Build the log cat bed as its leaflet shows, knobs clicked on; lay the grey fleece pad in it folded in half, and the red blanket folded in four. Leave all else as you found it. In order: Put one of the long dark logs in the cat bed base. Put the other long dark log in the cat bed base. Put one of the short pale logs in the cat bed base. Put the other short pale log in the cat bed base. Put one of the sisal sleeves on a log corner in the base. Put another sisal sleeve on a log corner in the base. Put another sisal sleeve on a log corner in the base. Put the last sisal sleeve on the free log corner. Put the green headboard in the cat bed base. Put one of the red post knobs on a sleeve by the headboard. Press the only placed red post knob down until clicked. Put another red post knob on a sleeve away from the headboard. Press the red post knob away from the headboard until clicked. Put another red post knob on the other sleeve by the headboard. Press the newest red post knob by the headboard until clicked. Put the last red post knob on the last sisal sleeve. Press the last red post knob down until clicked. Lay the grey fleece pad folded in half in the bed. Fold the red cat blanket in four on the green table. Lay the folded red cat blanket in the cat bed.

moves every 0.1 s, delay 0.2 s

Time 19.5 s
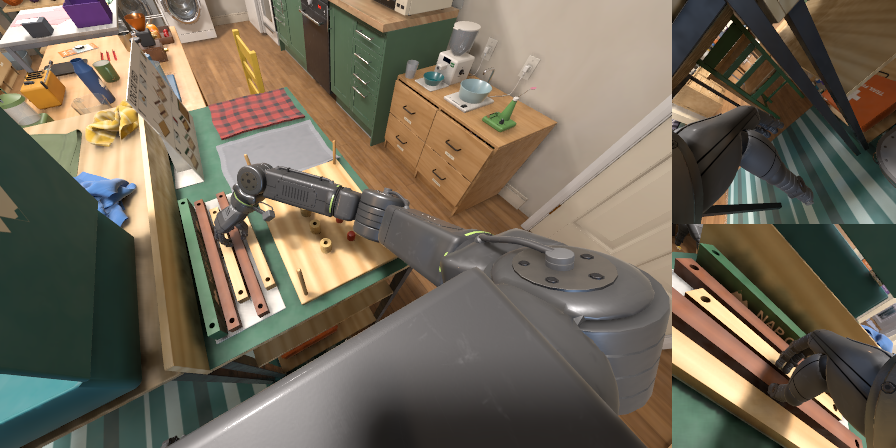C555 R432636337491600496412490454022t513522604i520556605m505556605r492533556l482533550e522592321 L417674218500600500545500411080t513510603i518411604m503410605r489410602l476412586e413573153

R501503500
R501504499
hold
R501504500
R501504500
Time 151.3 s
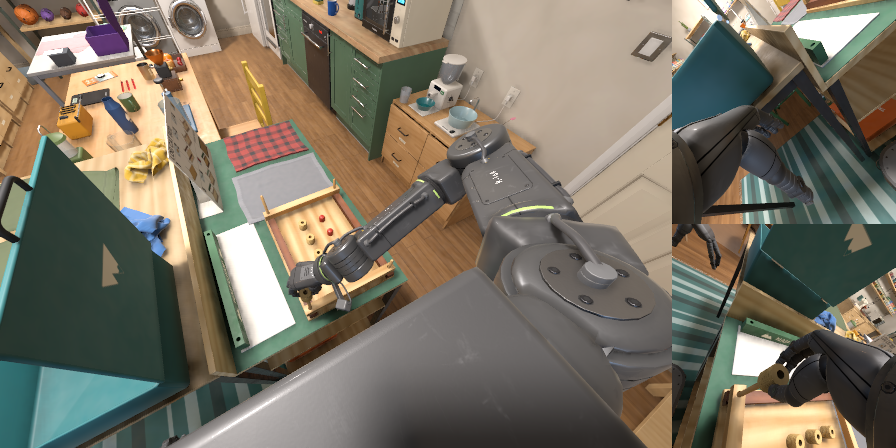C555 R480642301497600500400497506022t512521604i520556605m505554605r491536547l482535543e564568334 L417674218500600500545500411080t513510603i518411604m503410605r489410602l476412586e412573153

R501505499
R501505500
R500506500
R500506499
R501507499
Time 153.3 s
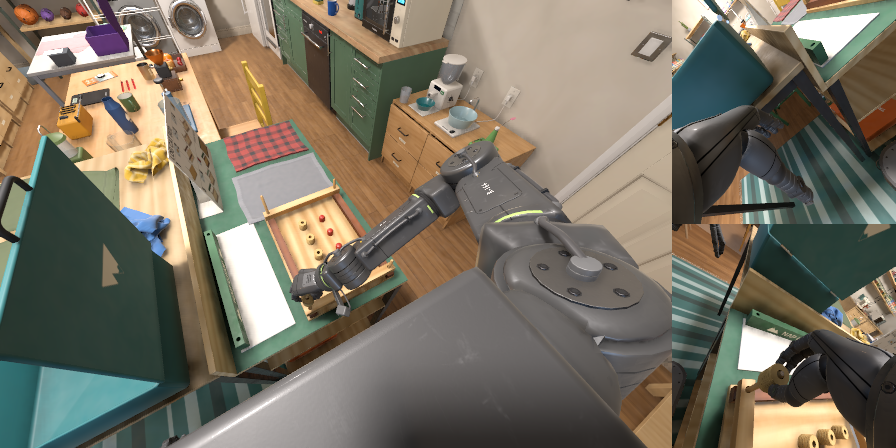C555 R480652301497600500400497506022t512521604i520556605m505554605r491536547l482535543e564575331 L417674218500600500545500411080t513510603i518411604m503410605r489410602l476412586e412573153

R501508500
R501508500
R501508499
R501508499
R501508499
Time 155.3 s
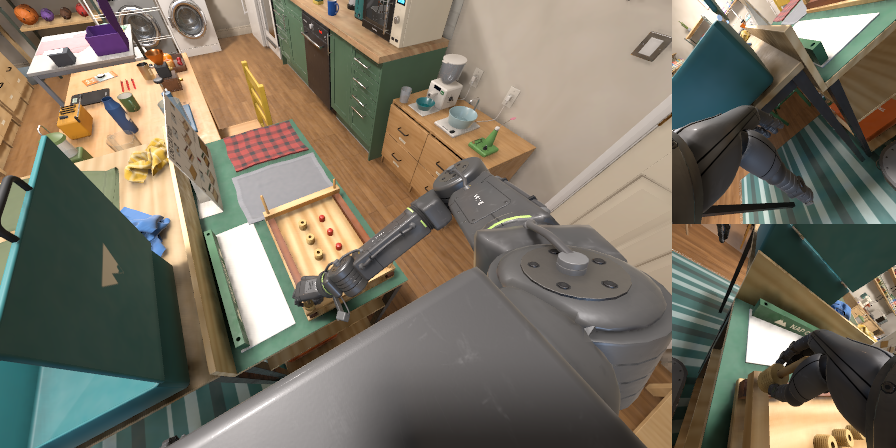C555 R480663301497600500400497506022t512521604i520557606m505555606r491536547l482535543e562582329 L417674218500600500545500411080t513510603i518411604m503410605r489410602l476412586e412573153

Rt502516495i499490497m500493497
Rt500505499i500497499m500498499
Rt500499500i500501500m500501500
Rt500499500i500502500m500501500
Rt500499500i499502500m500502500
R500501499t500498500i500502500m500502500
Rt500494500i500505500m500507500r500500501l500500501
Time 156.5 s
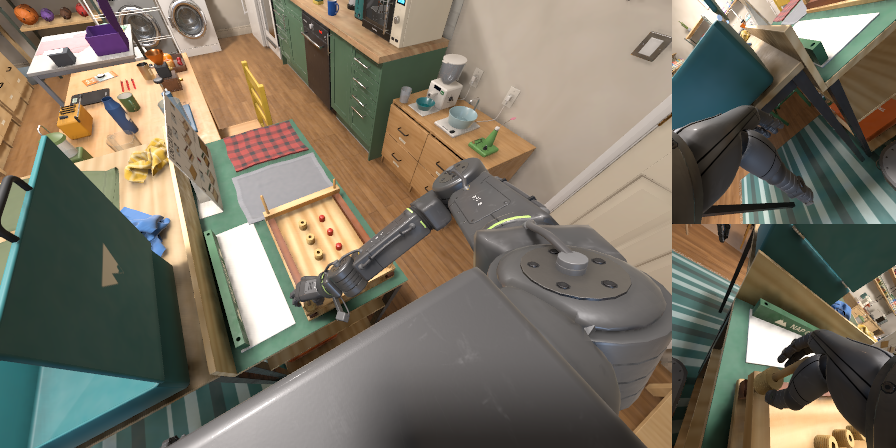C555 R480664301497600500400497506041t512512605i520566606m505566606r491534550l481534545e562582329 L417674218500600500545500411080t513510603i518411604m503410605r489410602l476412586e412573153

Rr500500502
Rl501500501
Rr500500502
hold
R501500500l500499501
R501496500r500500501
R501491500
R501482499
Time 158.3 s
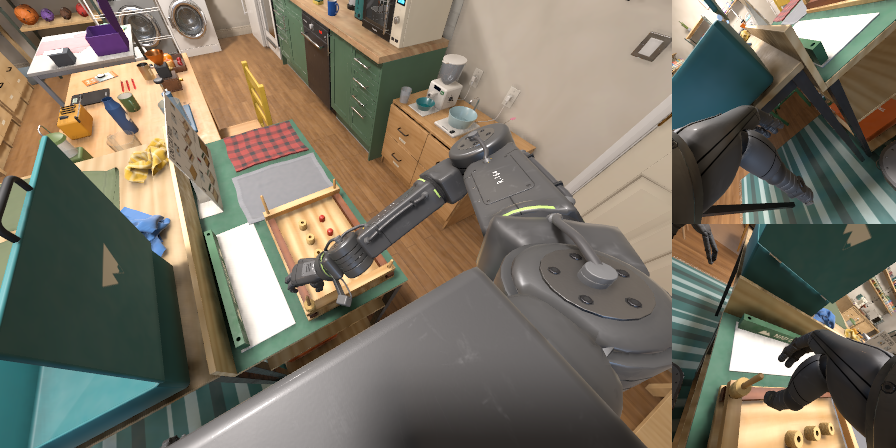C555 R481643306497600501400497507043t513511604i520567605m505567605r491534555l482533550e566567334 L417674218500600500545500411080t513510603i518411604m503410605r489410602l476412586e412573153

R506510564500506500500e498477505
R506515563500506500500e493484505
R506523559501507500500e490494504
R505535548501506500500
R503542536501506500500
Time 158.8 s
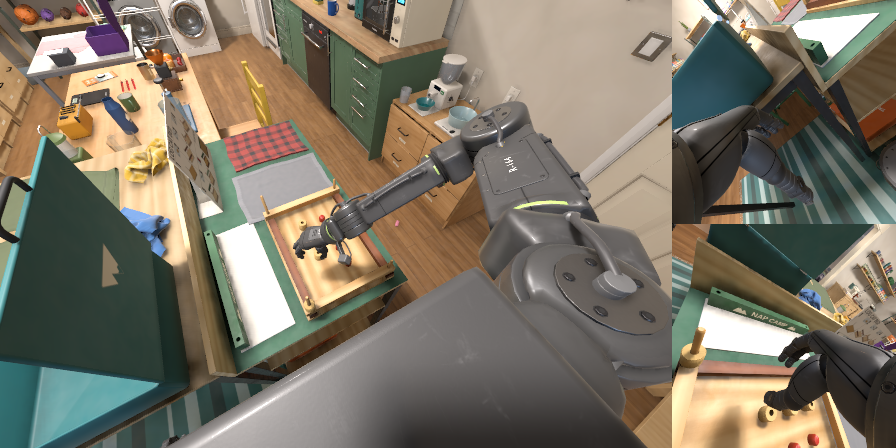C555 R483646331497600500401497515043t513511604i520567605m505567605r491534555l482533550e566559335 L417674218500600500545500411080t513510603i518411604m503410605r489410602l476412586e412573153

R502544523
R502540515501504500500
R502533508
R501528504
R501525501
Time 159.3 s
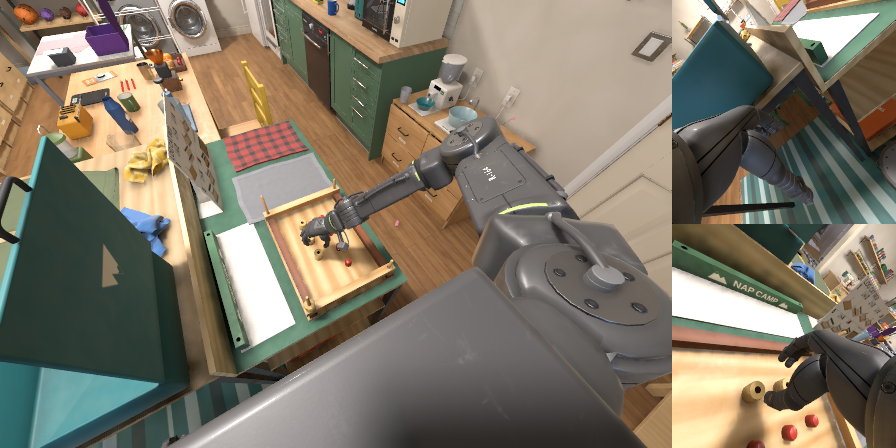C555 R485662347497600500403497522043t513511604i520567605m505567605r491534555l482533550e560567335 L417674218500600500545500411080t513510603i518411604m503410605r489410602l476412586e412573152

R501523500
R501520499
R500516499
R501510499
hold
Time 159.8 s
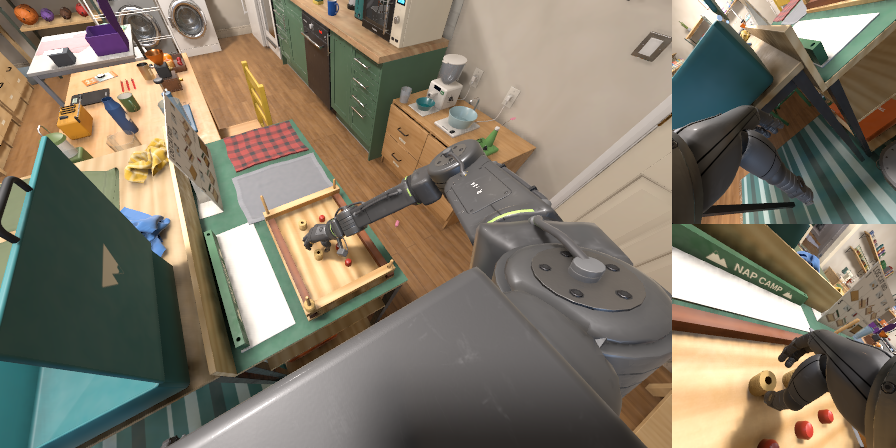C555 R485672348497600501403497524043t513511604i520567605m505567605r491534555l482533550e558576332 L417674218500600500545500411080t513510603i518411604m503410605r489410602l476412586e412573153

hold
hold
R500502499
R500504500
R500506500
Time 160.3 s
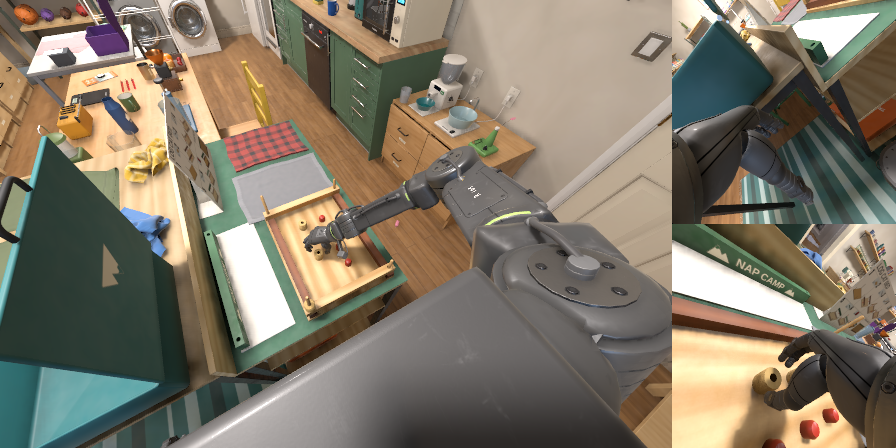C555 R485675348497600501403497524043t513511604i520567605m505567605r491534555l482533550e557578332 L417674218500600500545500411080t513510603i518411604m503410605r489410602l476412586e412573153

R500508500
R500508499
R501508499500500501500
R501507500
R501507500
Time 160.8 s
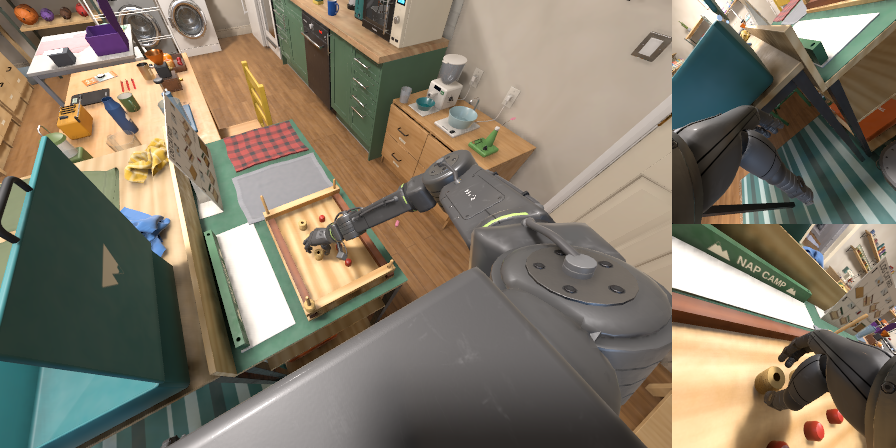C555 R485677348497600501403497524043t513511604i520567605m505567605r491534555l482533550e556579331 L417674218500600500545500411080t513510603i518411604m503410605r489410602l476412586e412573153

R500506499
hold
hold
hold
R501501500t500504500i500497500m500497500
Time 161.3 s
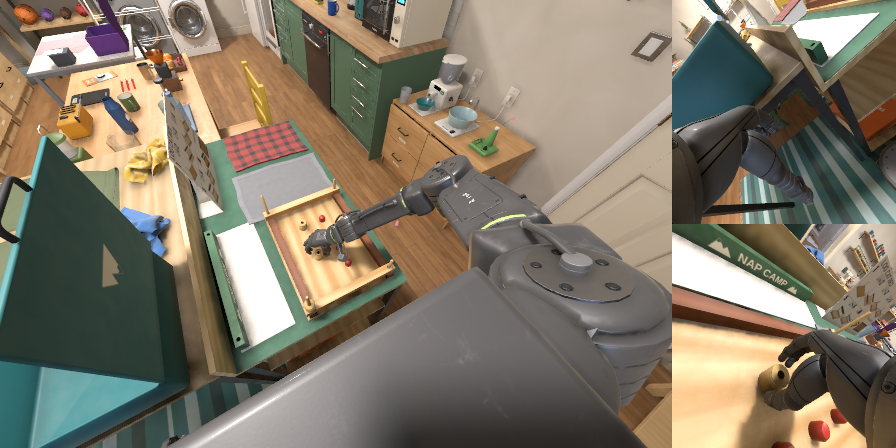C555 R485679348496600501403496524043t513511604i520567605m505567605r491534555l482533550e556582330 L417674218500600500545500411080t513510603i518411604m503410605r489410602l476412586e412573153

Rt500505500i500496500m500495500
Rt500505500i500496500
Rt500504500i500496500m500495500
Rt500504500i500496500m500496500
Rt500504500i500496500m500496500
Rt500504500i500496500m500496500
Rt500504500i500496500m500496500
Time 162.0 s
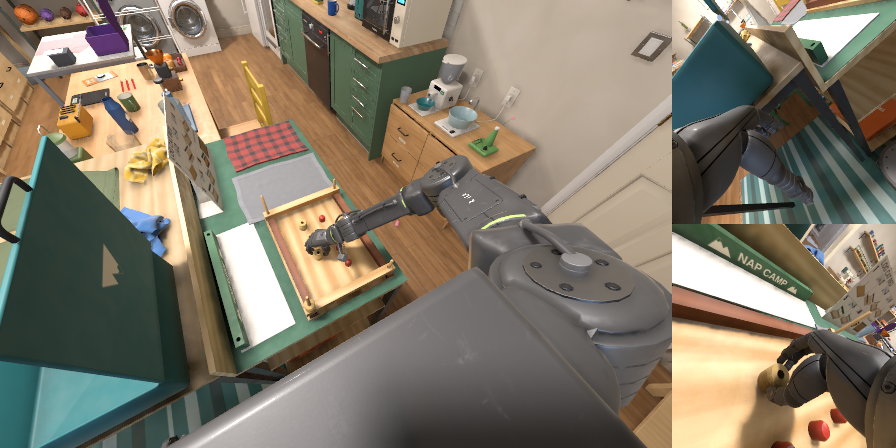C555 R485679348496600501403496524030t513518605i520561605m505560605r491534555l482533550e556582330 L417674218500600500545500411080t513510603i518411604m503410605r489410602l476412586e412573153

Rt500499500i500501500m500495500
Rt500506499i500499500m500498500
Rt501515496i499494499m500496498r500500498l501500499
Rt501522494i499491498m499494497l501500498
Rt501515496i499493498r500500497
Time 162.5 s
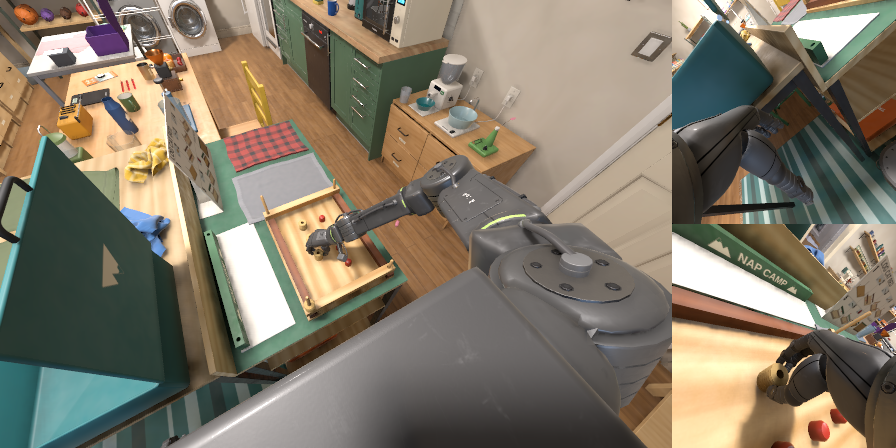C555 R485679348496600501403496524026t513519605i520559605m505556605r491534555l482533550e556582330 L417674218500600500545500411080t513510603i518411604m503410605r489410602l476412586e412573153

Rt501515496i499491498m500492498l501500498
Ri499490498r500500498l501500498
Rt502516495m500492497r500500498
Rr500500498l500500498
Rt502517495i499490497r500500498l500500498
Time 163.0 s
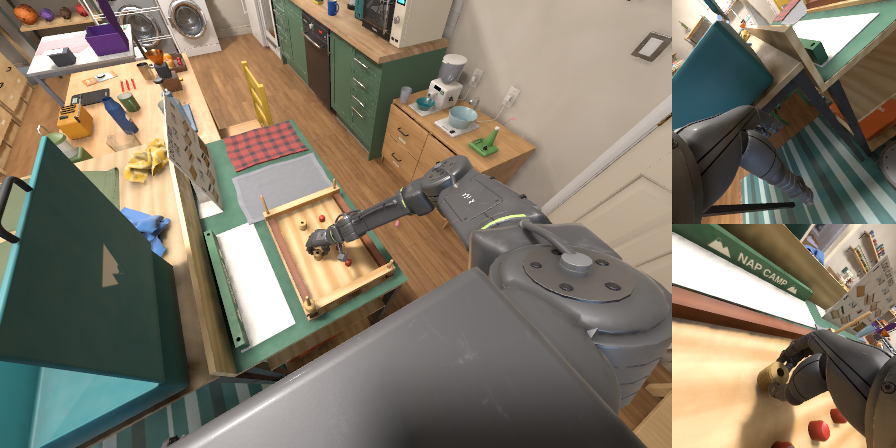C555 R485679348496600501403496524022t513522604i520558605m505556605r492534552l483533547e556582330 L417674218500600500545500411080t513510603i518411604m503410605r489410602l476412586e412573153

Rt501518495r500500498
R501499499r500501498l500501498
R500495499t501519494
R500489500t502519494i498490497m500492497
R501483500t502520494i498489497r500501499l500501499
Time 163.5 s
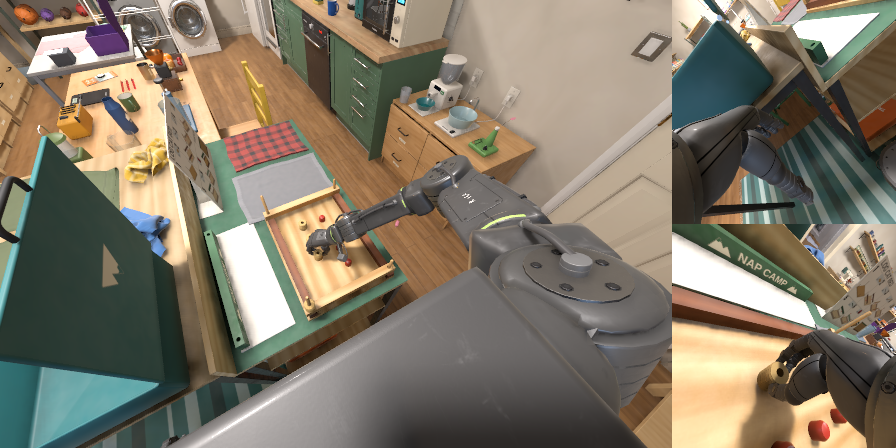C555 R485679348496600501403496524022t513522604i520558605m505555605r492534549l482533544e556582330 L417674218500600500545500411080t513510603i518411604m503410605r489410602l476412586e412573153

R501476500
R501469499t502521493
R502461498r499501499l500501500
R505454498t503522493i499488497m500491497
R515453496499502500500
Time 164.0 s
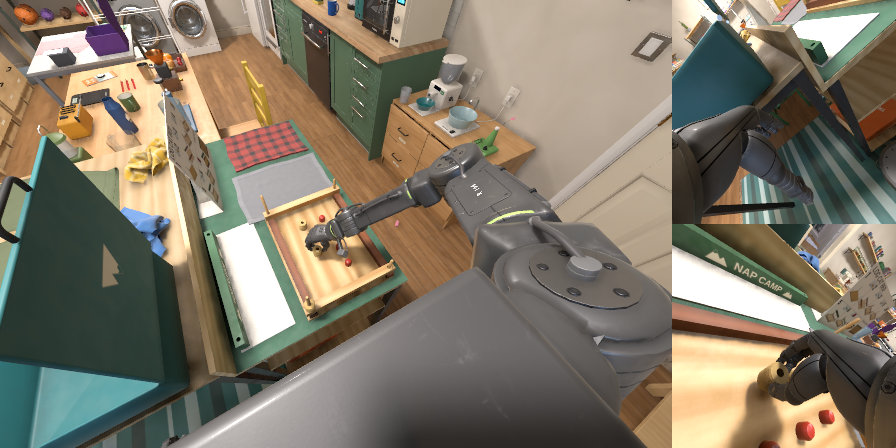C555 R485671348496600501403496524022t513522604i520558605m505555605r492535548l482535543e559575332 L417674218500600500545500411080t513510603i518411604m503410605r489410602l476412586e412573153

R529456492499504500500
R543468488499506500500
R554481486500507500500e555480480
R560492484500507500500
R562499484500507500500
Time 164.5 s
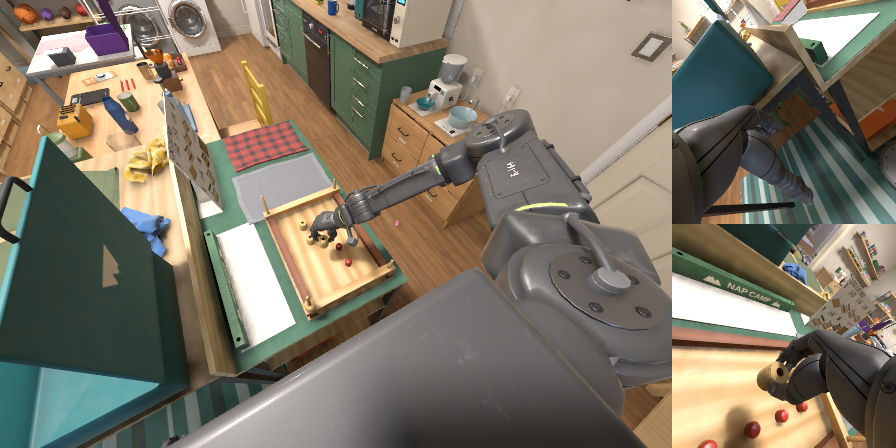C555 R493652346496600501404496527021t513523604i520558605m505555605r491536547l482535543e572561332 L417674218500600500545500411080t513510603i518411604m503410605r489410602l476412586e413573153

R561501483499507500500
R561502484499508500500
R558502484499508500500
R554502485500507499500
R548502486500506499500
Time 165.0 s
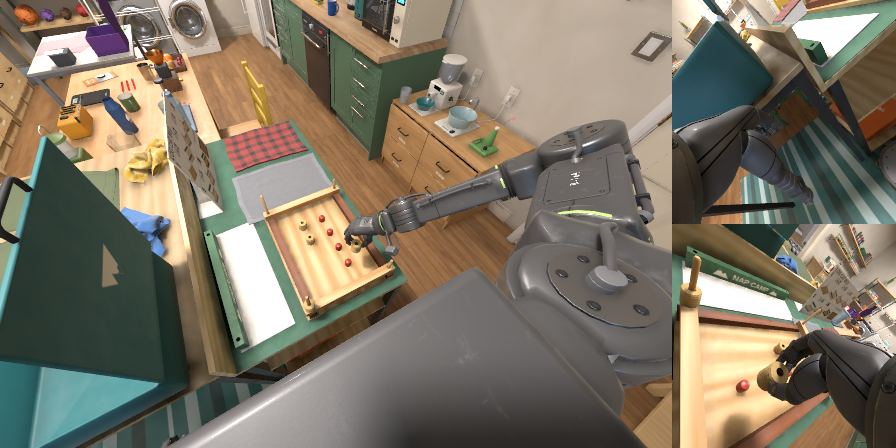C555 R518650340496600501407496538021t513523604i520558605m505555605r491536547l482535543e594558319 L417674218500600500545500411080t513510603i518411604m503410605r489410602l476412586e412573153

R542503488500505499500
R534504490500504500500
R526504492500504500500
R518507494
R511510496
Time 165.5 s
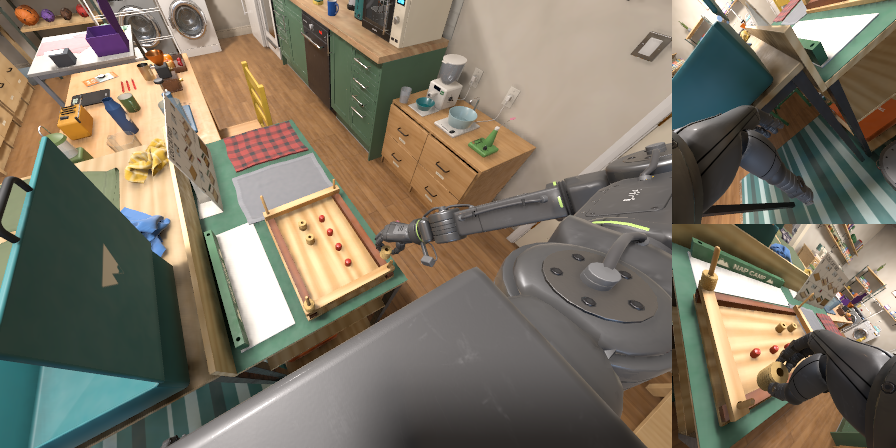C555 R538649334496600502411496546021t513523604i520558605m505555605r491536547l482535543e607554304 L416674218500600500545500411080t513510603i518411604m503410605r489410602l476412586e412573153

R505513497
R501513498
R499511498
hold
hold
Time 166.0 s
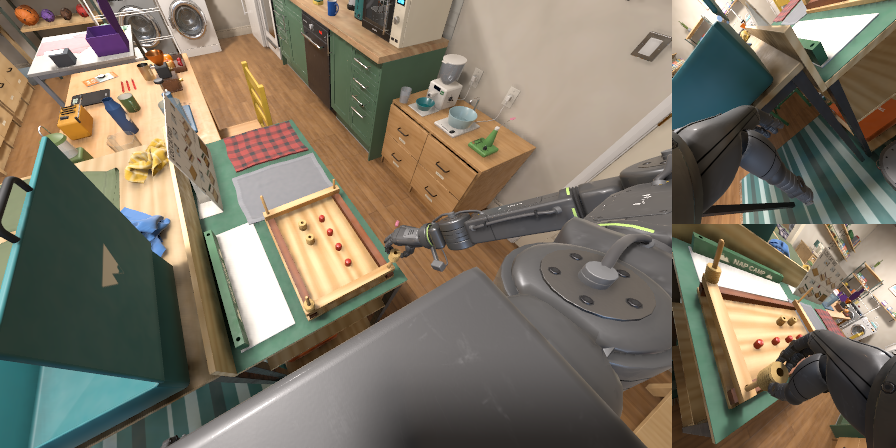C555 R543651333497600502412496548021t513523604i520558605m505555605r491536547l482535543e609553302 L416674218500600500545500411080t513510603i518411604m503410605r489410602l476412586e412573153

hold
hold
hold
hold
R500505499
R501506499
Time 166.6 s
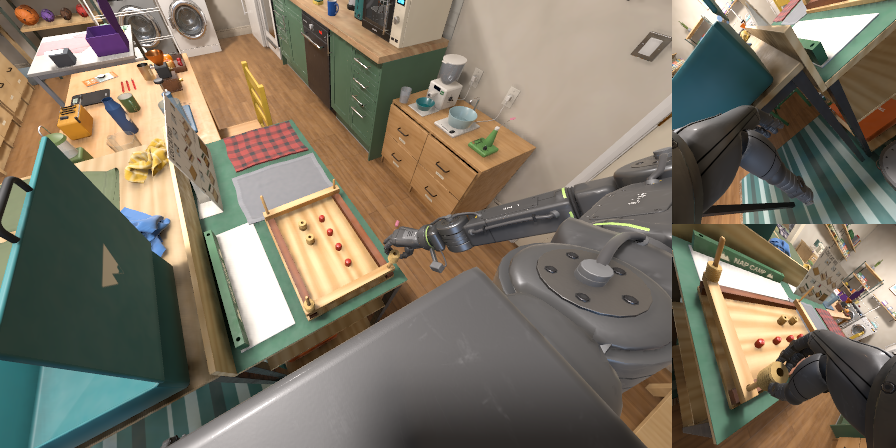C555 R543653333497600502412496548021t513523604i520558605m505555605r491536547l482535543e608554303 L416674218500600500545500411080t513510603i518411604m503410605r489410602l476412586e412573153

R501507499
R500507499
R500507499
R500508499
R500508499
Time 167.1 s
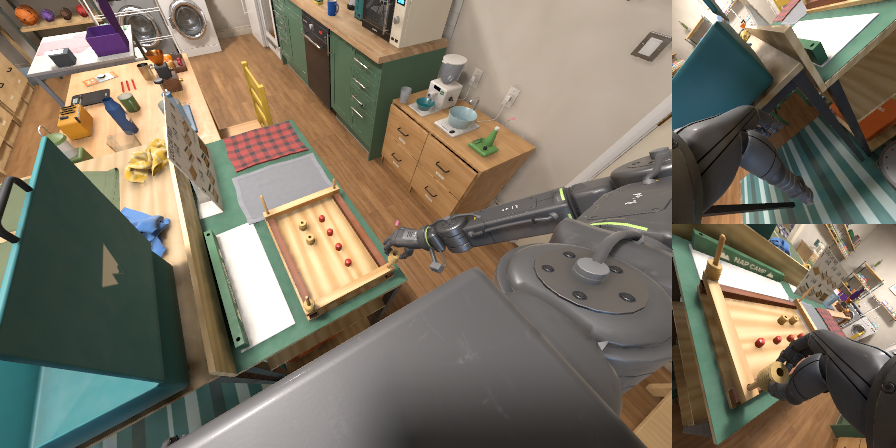C555 R543653333497600502412496548021t513523604i520558605m505555605r491536547l482535543e608554303 L416674218500600500545500411080t513510603i518411604m503410605r489410602l476412586e412573153

R501508499
R501508499
R501508499
R501508499
R501508499
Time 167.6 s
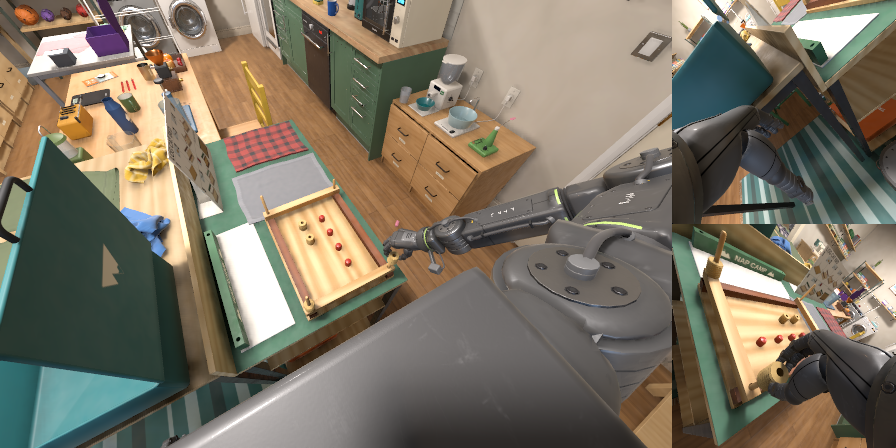C555 R543655333497600502412496548021t513523604i520558605m505555605r491536547l482535543e607555304 L417674218500600500545500411080t513510603i518411604m503410605r489410602l476412586e412573153

R501509499t502521493i498487496m500491496
R501510499
R501510499
R501510499
R501510499
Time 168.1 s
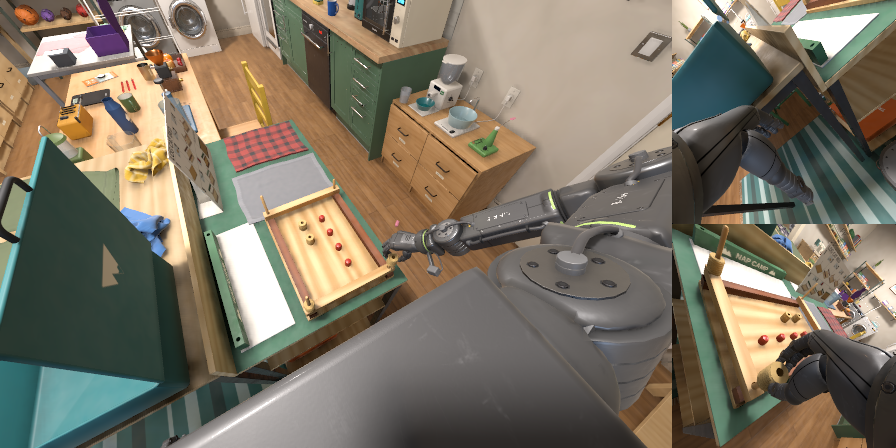C555 R543658333497600502412496548021t513522604i520558605m506555605r491536547l482535543e606557305 L417674218500600500545500411080t513510603i518411604m503410605r489410602l476412586e412573153

R501510499
R502510499
R502509499
R501509499
R501509499
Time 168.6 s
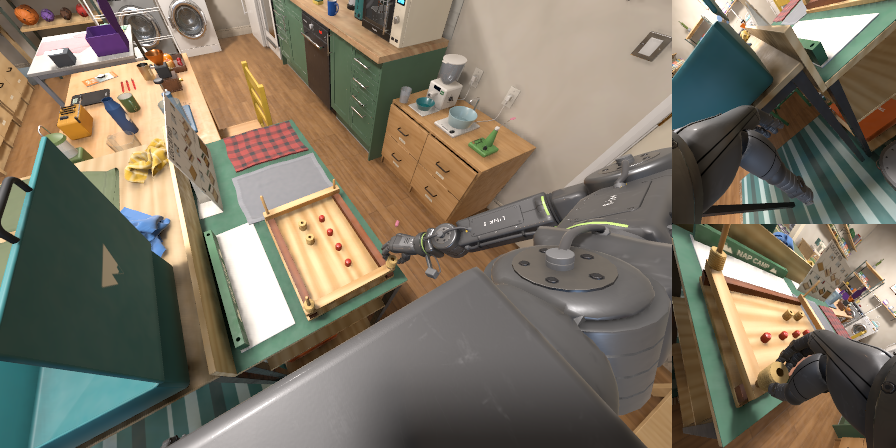C555 R543661333497600502412496548021t513522604i520558605m506555605r491536547l482535543e605559306 L417674218500600500545500411080t513510603i518411604m503410605r489410602l476412586e412573153

R501510499
R501510499
R501509499
R501509499
R501508499t504521493
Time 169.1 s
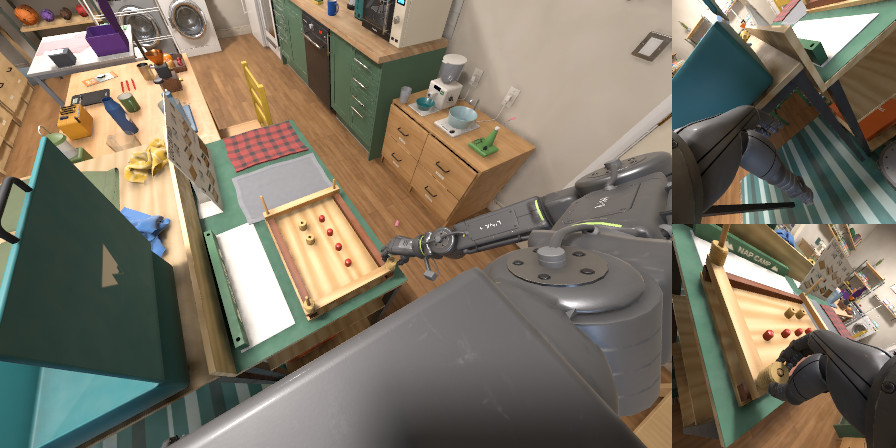C555 R543665332497600502412496548021t513522604i520558605m506555605r491536547l482535543e604561307 L416674218500600500545500411080t513510603i518411604m503410605r489410602l476412586e412573153

R501508499
R501507499
R501507499
R501506499
R501506499
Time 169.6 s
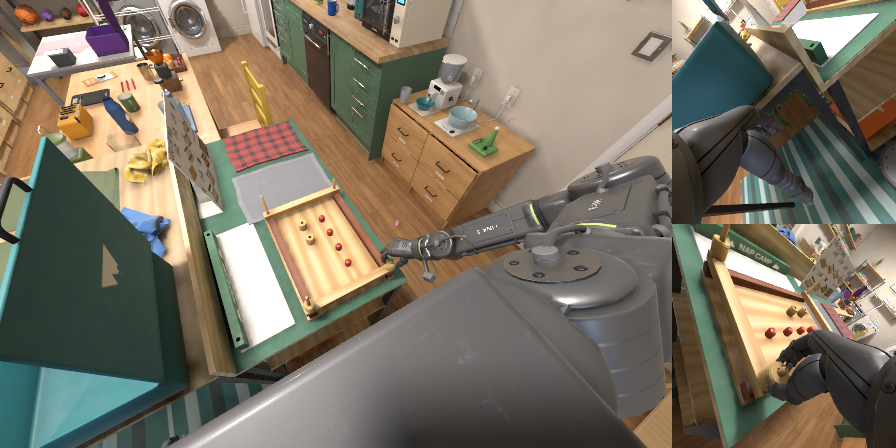C555 R543667332496600502412496548021t513522604i520558605m506555605r491536547l482535543e603563307 L416674218500600500545500411080t513510603i518411604m503410605r489410602l476412586e412573153

R501501499
hold
hold
hold
hold
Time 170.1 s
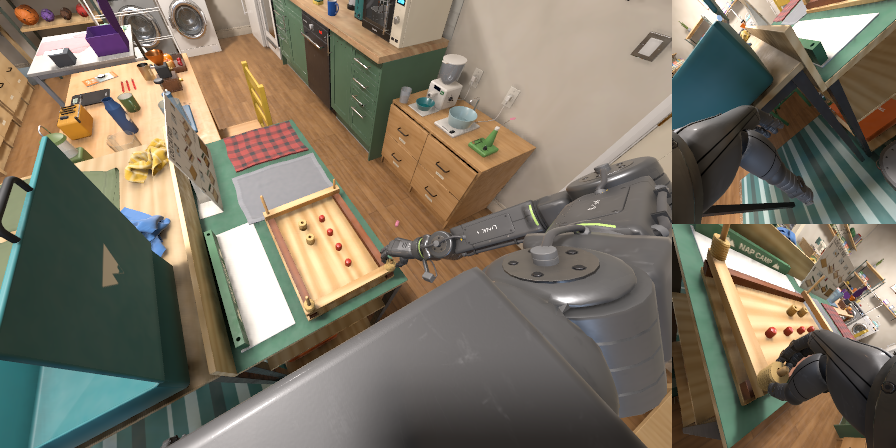C555 R543667333497600502412496548021t513522604i520558605m506555605r491536547l482535543e603564307 L417674218500600500545500411080t513510603i518411604m503410605r489410602l476412586e412573153

hold
Rt502514496i498491498m499494498
Rt500503500i500498500m500499500
Rt500499500i500501500m500501500
Rt500499500i500501500m501501500
Rt500498500i500502500m500502500
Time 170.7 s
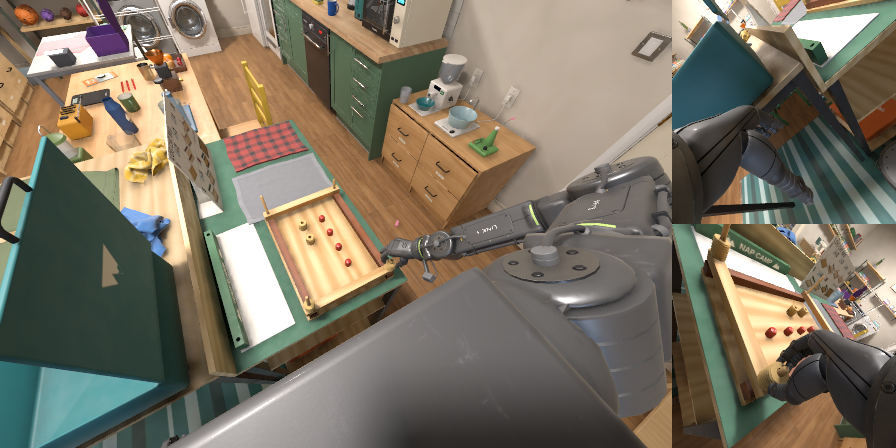C555 R543667333497600502412496548023t513521605i520559605m505556605r491536547l482535543e603564307 L417674218500600500545500411080t513510603i518411604m503410605r489410602l476412586e412573153

Rt500498500i500502500m500502500
Rt500493500i500507500m500507500r500500501l500500501
Rt500492500i500507500m500510500r500500503l500498504
Ri500504500m500507500r500499503l500499503
Rr500498505l501498504
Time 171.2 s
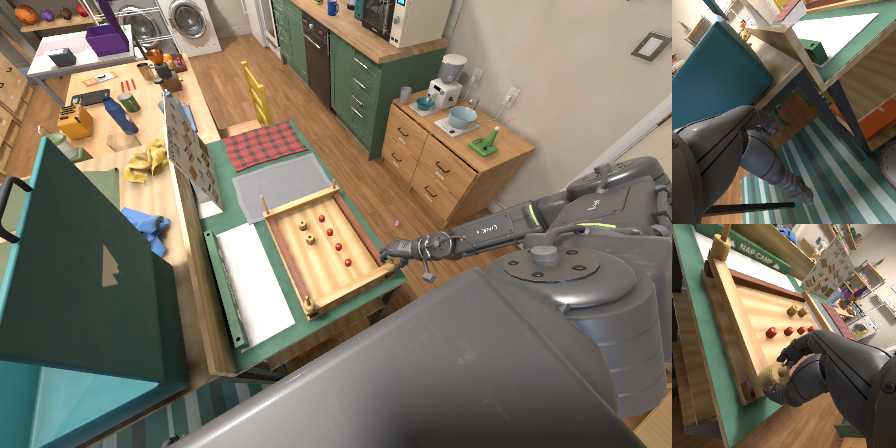C555 R543667332497600502412496548034t513516605i520564605m506562605r491536548l481535543e603564308 L417674218500600500545500411080t513510603i518411604m503410605r489410602l476412586e412573153

Rr500499503l500500502
Rr500501503
Rr500500502l500500501
Rl501500501
hold
Rr500500501l501500501
